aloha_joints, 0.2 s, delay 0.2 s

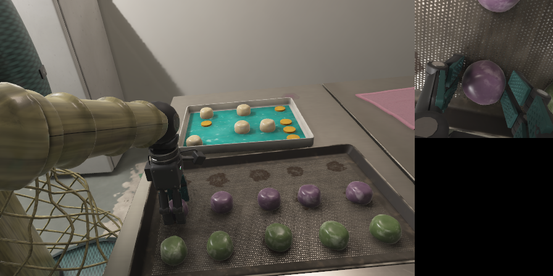R joints 119 77 31 135 72 65 -100, 451 -377 27, 0 0 -100, -36 -93 0, 64. Torso joints 688. Base. Camera 408 -894 496, 23 84 -49, 94 -32 -11
[2.081, 1.352, 0.544, 2.363, 1.254, 1.129, -1.745, 0.57, 0.688, 0.000, 0.000, 0.000]

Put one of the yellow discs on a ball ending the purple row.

[2.114, 1.368, 0.551, 2.375, 1.280, 1.161, -1.758, 0.57, 0.688, 0.000, 0.000, 0.000]
